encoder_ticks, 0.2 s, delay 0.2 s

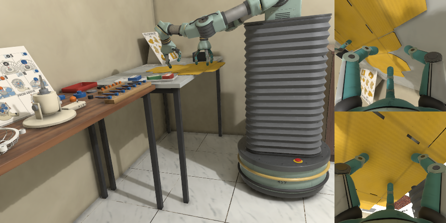R joints 68 28 -79 97 107 -112 -75, 499 -122 788, 1 0 -100, -100 4 -1, 104, tips 0 -60 146, 51 30 147, -52 30 147. L joints 67 18 -51 48 113 -101 -41, 654 111 834, 2 -52 -86, 5 86 -52, 65, tips 0 44 146, 33 -20 146, -34 -19 146. Torso joints 325. Base. Camera 65 1673 1029, 37 -88 -30, -93 -36 -10
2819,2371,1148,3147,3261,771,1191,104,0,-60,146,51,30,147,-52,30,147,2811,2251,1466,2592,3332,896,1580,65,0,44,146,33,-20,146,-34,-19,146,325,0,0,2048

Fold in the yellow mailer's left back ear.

2777,2387,1145,3219,3128,801,1224,105,0,-61,146,52,30,146,-52,30,147,2806,2218,1471,2513,3330,904,1539,76,0,45,147,40,-23,147,-39,-23,147,324,0,0,2048
